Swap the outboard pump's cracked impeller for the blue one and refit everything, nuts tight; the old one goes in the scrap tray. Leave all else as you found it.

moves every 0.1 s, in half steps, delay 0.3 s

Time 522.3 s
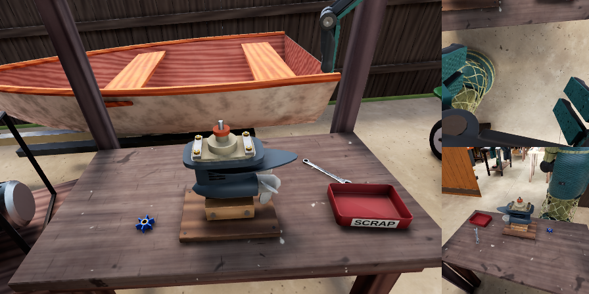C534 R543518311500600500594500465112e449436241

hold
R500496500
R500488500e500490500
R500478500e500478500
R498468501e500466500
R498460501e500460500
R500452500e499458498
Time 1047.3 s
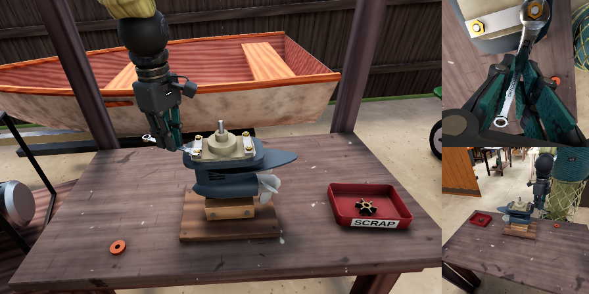C534 R465569366500600500449500414013e455410303

R489482476500408500500e564478478
R488498475498404501500e564490487
R487514477497408499500e560504501
R490524485500424500500
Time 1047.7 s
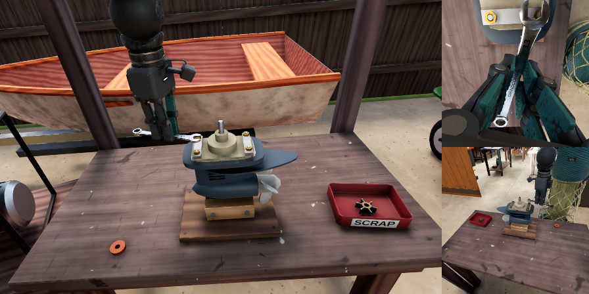C534 R464562364500600501477501403013e460404297

R494526494500456500500
R498524497500484500500
R500520500
R499518498
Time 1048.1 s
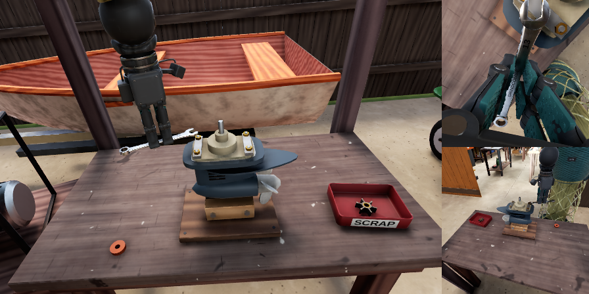C534 R461564360500600500542500409013e472404297

hold
R500504500
hold
hold
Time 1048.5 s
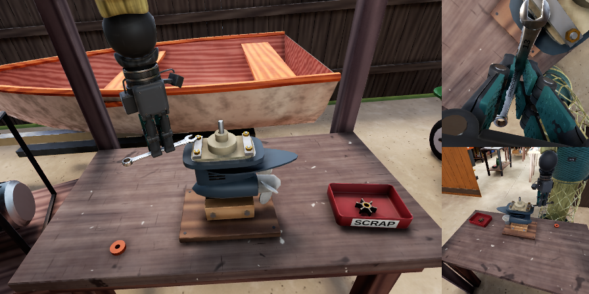C534 R461569359500600500549500413013e473407300

R500498500
R504498503
R506498506
R509500509
R510500510
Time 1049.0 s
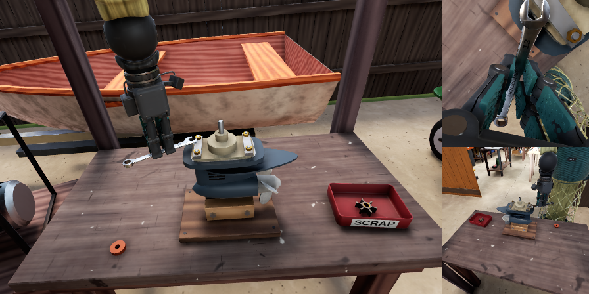C534 R461569359500600500548500412013e473407301

R510498510
R506498506500500500500
hold
hold
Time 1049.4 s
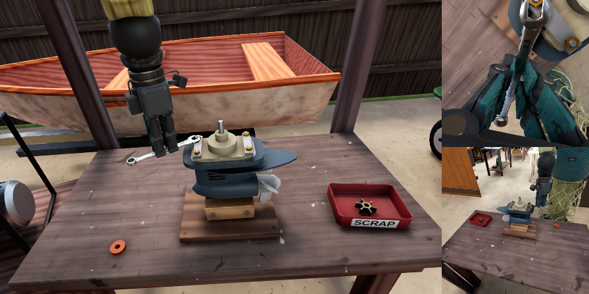C534 R463569361500600500548500412013e474408301

hold
R505500504
R507502512500504500500
R500502521500522500500
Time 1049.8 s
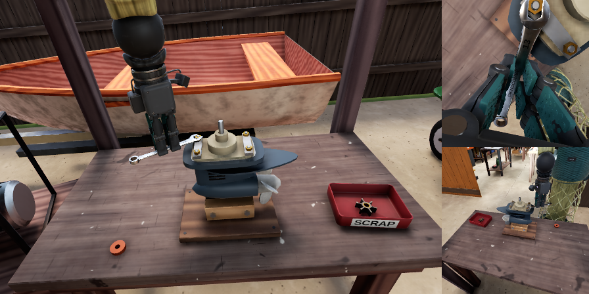C534 R464569362500600500548500412013e475408301

R491500530500542500500
R492500539502552499500
R496500541504556500500
R500500541504558500500
